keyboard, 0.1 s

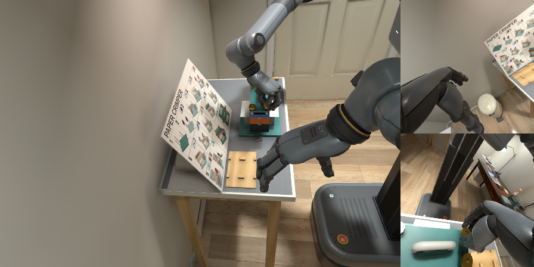R 153 664 806, -2 100 2, 80 3 -60, 17, tips 16 28 123, 25 60 124, 6 61 124, -14 43 56. L 120 450 337, 0 100 0, 100 0 -9, 96, tips 17 13 122, 29 -106 123, 6 -107 125, -18 -107 121. Base. Camera 1609, -9 69 72, 99 14 0

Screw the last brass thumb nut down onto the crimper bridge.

R> s1 e10 x15
